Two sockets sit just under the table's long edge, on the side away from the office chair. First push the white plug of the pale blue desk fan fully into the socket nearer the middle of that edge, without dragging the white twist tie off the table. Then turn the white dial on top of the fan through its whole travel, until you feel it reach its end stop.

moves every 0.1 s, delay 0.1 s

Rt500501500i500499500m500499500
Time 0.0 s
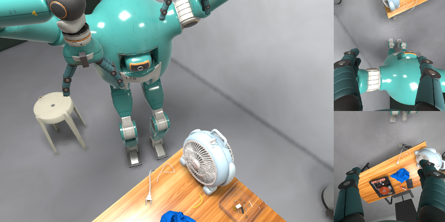C550 R452615373500600500595500531126t500425646i512574647m488574647e383576396 L515595438499600500405500468126t500575645i512426647m488426647e576569468

R502505499500497502500t500509500i500491500m500491500
R506513497500492506500t500512500i500488500m500488500
R510522495501487510500t500511500i500489500m500489500
R512529493501483513500t500508499i500490499m500490499
R514534492501480514500t500507500i500489500m500489500
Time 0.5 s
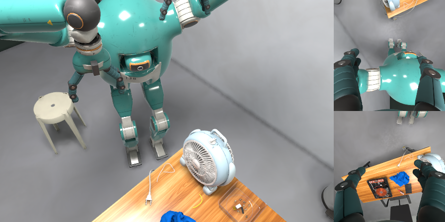C550 R455623371487599500587512547104t500438646i512560647m488560647e392578392 L515595438499600500405500468126t500575645i512426647m488426647e576569468

R515537492501478515500t500506500i500489500m500489500e536506487
R516538492501478516500t500506500i500488500m500488500
R515537492500478516500t500507500i500489500m500489500
R515538493501478516500t500508500i500489500m500489500
R515538493501478516500t500508500i500488500m500488500e541507496
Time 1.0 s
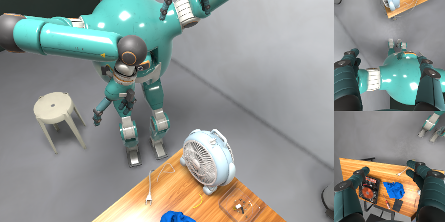C550 R462643366460591491554532578078t500448646i512543647m488543647e412583385 L515595438499600500405499468126t500575645i512426647m488426647e576569468

R515537493501478516500t500509500i500488500m500488500e542505500
R515535493500478515500t500509500i500488500m500488500e539511499
R514537494501477516500t500509500i500488500m500488500e539514500
R513536493501478516500t500510500i500495500m500495500e540512504
R513535493501478515500t500512500i500494500m500494500e538514505
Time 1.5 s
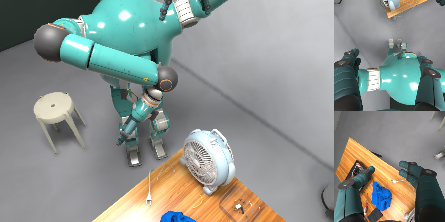C550 R469662362442576472507540592048t500462646i512527647m488527647e434589385 L515595438499600500405500468126t500575645i512426647m488426647e576569468

R512534495501477515500t500512500i500496500m500496500
R511531495501477516500t500506500i500498500m500498500
R511529495500478516500t500509498i500491498m500491498
R510528495500478515500t500505500i500499500m500499500
R509528496501477516500t500508498i500494499m500494499
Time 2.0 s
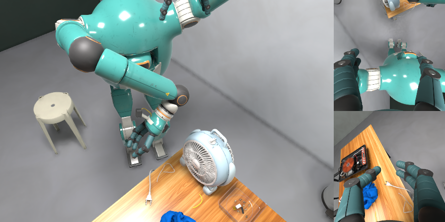C550 R475679359438559447458533585028t500475645i512520646m488520646e450600387 L515595438499600500405499468126t500575645i512426647m488426647e576569468

R509527496501477516500t500501501i500503501m500503501e523517508
R509527495501478516500
R509526495501478515500t500498501
R508526496501478515500e512523503
R508526496501478516500
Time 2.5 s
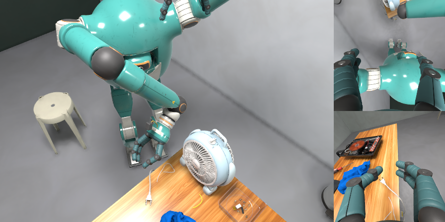C550 R480693356450543425421513560029t500476646i512522647m488522647e460611391 L515595438499600500405500468126t500575645i512426647m488426647e576569468

R508526495501478516500
R508527496501477516500
R507525495501477516500
R507524495501479515500e505517502
R507523495501480514500e497522495
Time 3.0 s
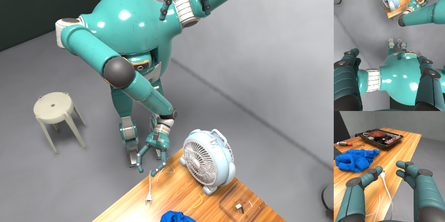C550 R485706353474533409404485522029t500476646i512523647m488523647e466622393 L515595438499600500405499468126t500575645i512426647m488426647e576569468

R506521496501482513500e492521492
R505517495501484512500e490517492
R504515497501486510500e491514493
R503512498501489507500e491513493
R502508498500493505500e492509494
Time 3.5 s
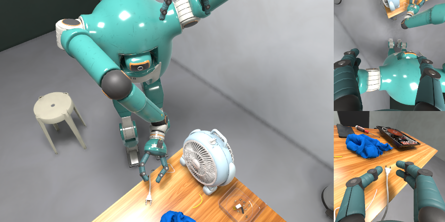C550 R488715351494531405407465495029t500476646i512523647m488523647e461631389 L515595438499600500405499468126t500575645i512426647m488426647e576569468

R501503498500497502500
hold
hold
Rt500503500i500502500m500504500
Rt500511500
hold
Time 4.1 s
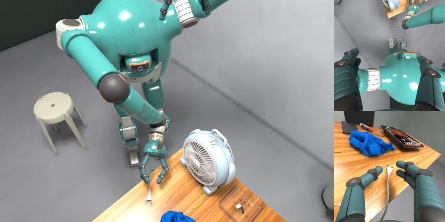C550 R489716351496531405407463492029t500478646i512523647m488524647e460632389 L515595438499600500405499468126t500575645i512426647m488426647e576569468

hold
hold
hold
hold
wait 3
R499508494500498500500e493509496
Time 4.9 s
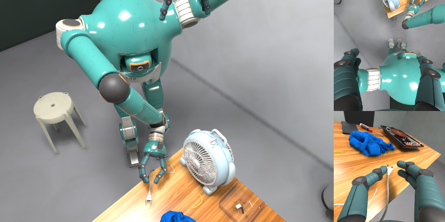C550 R489716351496531405407463492021t500487646i512524647m488526647e460632389 L515595438499600500405499468126t500575645i512426647m488426647e576569468

R498515489500497500500e486517492
R497518486e483521491
R497516486500498500500e483520492
R498512488e486515494
R498509490e489512496
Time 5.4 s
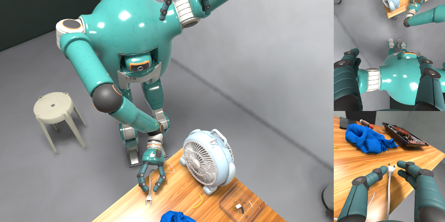C550 R488724344499531405408463489021t500487646i512524647m488526647e453641385 L515595438499600500405499468126t500575645i512426647m488426647e576569468

R498505495
R499501498
hold
hold
R500501500
R500502499
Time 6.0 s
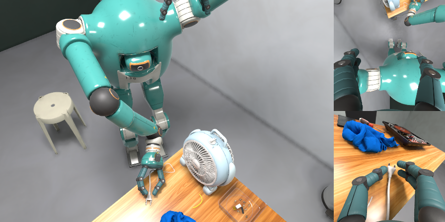C550 R487725343499531405408463489021t500487646i512524647m488526647e451643384 L515595438499600500405499468126t500575645i512426647m488426647e576569468

R500503498
R499503497
R499503497e494506498
R499503496e491508497
R499503496e492507497
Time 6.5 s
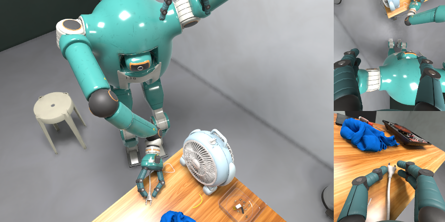C550 R487727341499531405408463489021t500487646i512524647m488526647e449646384 L515595438499600500405499468126t500575645i512426647m488426647e576569468

R499503497
R499503497
R499503497
R499504497
R499504497
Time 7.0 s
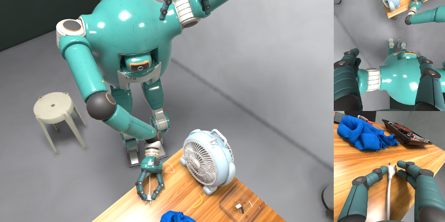C550 R486728339499531405408463489020t500488645i512524647m488526647e448647383 L515595438499600500405499468126t500575645i512426647m488426647e576569468

R500500501
hold
Rt500497501
hold
Rt500496501
hold
Rm500487500
Rt500498500m500479493
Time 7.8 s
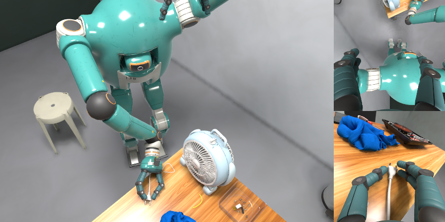C550 R486728340499531405408463489022t500487646i512524647m488526647e448647383 L515595438499600500405499468126t500575645i512426647m488426647e576569468

Rt500499500m500479493
Rm500479491
Rt500503500m500480491
Rt500506499m500480490
Rt500510498m500480490
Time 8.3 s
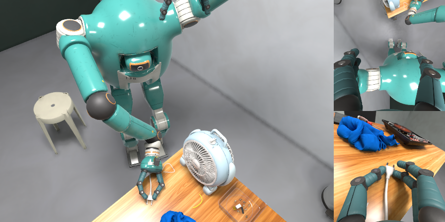C550 R486728340499530405408463489018t500484646i512524647m488513645e448647383 L515595438499600500405499468126t500575645i512426647m488426647e576569468

Rt500513496
Rt500516495
hold
hold
hold
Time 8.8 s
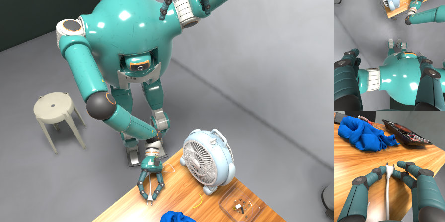C550 R487728340500531405408463489017t500486647i512524647m488514645e448647383 L515595438499600500405499468126t500575645i512426647m488426647e576569468

R497492498
R495483496501498500500
R494479494500495500500
R493482493500493500500
R495489495500495500500
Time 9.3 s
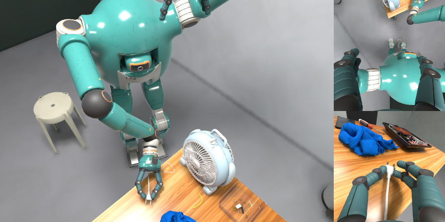C550 R485722338504531405408463484017t500486647i512524647m488514645e444639380 L515595438499600500405499468126t500575645i512426647m488426647e576569468

hold
hold
hold
hold
hold
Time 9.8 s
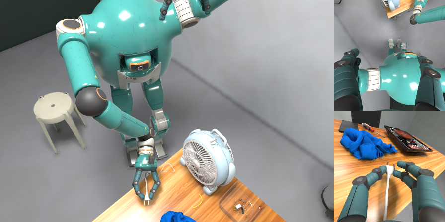C550 R484720337507531405409463481017t500486647i512524647m488514645e443637379 L515595438499600500405499468126t500575645i512426647m488426647e576569468

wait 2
R488500503500495500500e485499494
R476501506500490500500e468499488
R463501508500486500500e449500485
R456501510500483500500e434501486
R452501510500480499500e424500491
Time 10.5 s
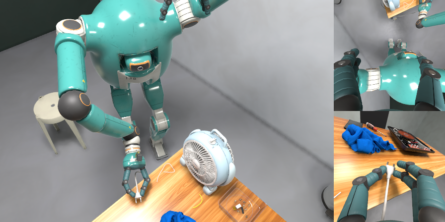C550 R470720341525532408414463464017t500486647i512524647m488514645e423637374 L515595438499600500405499468126t500575645i512426647m488426647e576569468

R451503511501479499500e420499498
R455507509500478499500e426499505
R461515506500479500500e435505511
R470528502500482500500e450518514
R480538497500487500500e466530515
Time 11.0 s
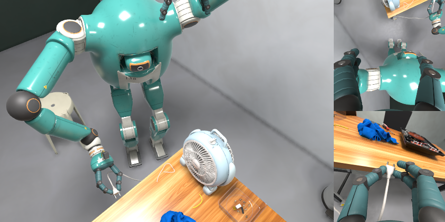C550 R449727345556533424433465435017t500486647i512525647m488514645e387640377 L515595438499600500405499468126t500575645i512426647m488426647e576569468

R489540494500490500500e479535515
R496536494500492500500e488533513
R499530495500494500500e494528511
R499524496501496500500e496522508
R499513497e498512505
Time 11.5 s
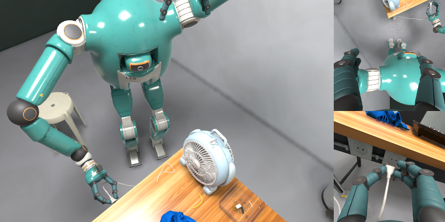C550 R446745343566533432442465427017t500486647i512525647m488514645e381656383 L515595438499600500405499468126t500575645i512426647m488426647e576569468

R500504499500499500500
hold
R500500500
hold
R500500498
R500503491
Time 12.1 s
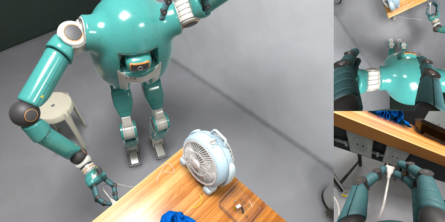C550 R446747343567533433443465426017t500486647i512525647m488514645e380657384 L515595438499600500405499468126t500575645i512426647m488426647e576569468

R502506484500501501500
R505505484
R508502487
R506500493
hold
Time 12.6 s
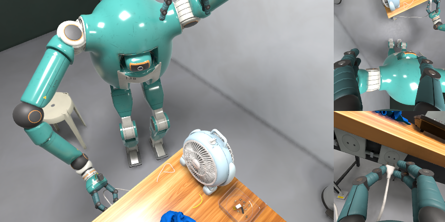C550 R448748336566533432442464427017t500486647i512525647m488514645e384659383 L515595438499600500405499468126t500575645i512426647m488426647e576569468

hold
R502499497501500500500
R504499495502499501500
R506499494502499501500
R505500494
